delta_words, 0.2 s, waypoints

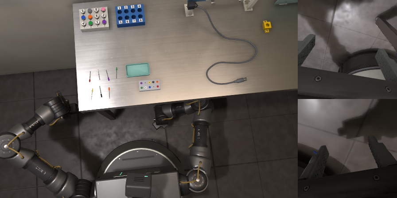R 103 1657 116, 4 100 -7, 79 0 61, 72. L -403 1357 151, 1 100 -7, 98 0 19, 110. Camera 1744, 1 99 17, 100 -1 0

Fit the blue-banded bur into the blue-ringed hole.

R left 13 down 14 near 16 tipaway 1 ccw 16 open 16 L right 0
